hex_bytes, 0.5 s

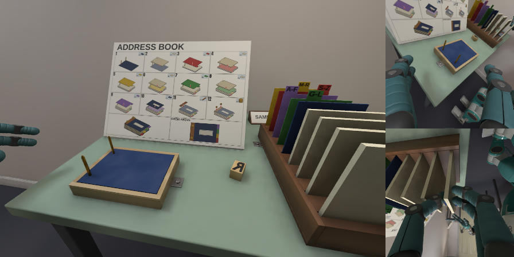R 244 91 107, -54 80 26, -27 12 -95, 6, tips 0 -12 145, 12 11 147, -12 11 147. L -284 126 197, 79 43 44, 57 -26 -77, 126, tips 0 75 145, 12 -74 147, -12 -74 147. Base. Head 6 27. Camera 232, 0 45 89, 100 0 0

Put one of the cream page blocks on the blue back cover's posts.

800800800800800800FFF8008F678280074E7AE8007507AF800800800800800800000800800800800800800800800800800800800800800
